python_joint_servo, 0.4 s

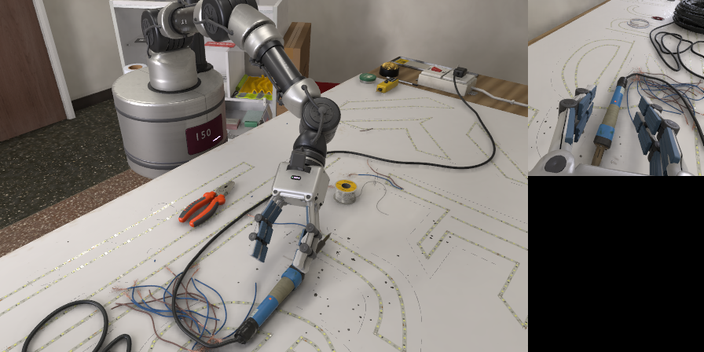R joints 12 68 53 -70 48 -66, 730 -331 85, 29 -77 -57, -96 -24 -16, 69. Torso joints 36. Camera 1053 -728 585, -56 62 -56, 74 67 -1
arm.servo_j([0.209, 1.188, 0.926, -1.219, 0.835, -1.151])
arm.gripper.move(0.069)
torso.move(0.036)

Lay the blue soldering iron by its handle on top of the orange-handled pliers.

arm.servo_j([0.219, 1.313, 0.770, -1.198, 0.858, -1.187])
arm.gripper.move(0.045)
